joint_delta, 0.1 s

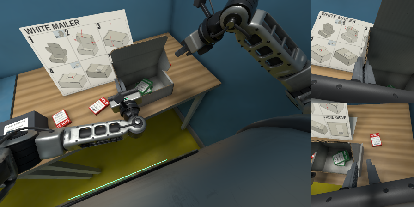R joints 25 57 -15 127 -122 82 18, 456 -256 1022, 58 22 -79, 39 -92 3, 22. L joints 49 12 -102 97 -45 -99 -79, 469 2 939, 99 8 6, 8 -100 -1, 2. Torso joints 446. Base. Head -20 58. Camera 104 -23 1305, 50 -18 -85, -34 -94 0

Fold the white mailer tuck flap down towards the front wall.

R533533528455621504376510 L499502502502513509500498 B500500500 E500499
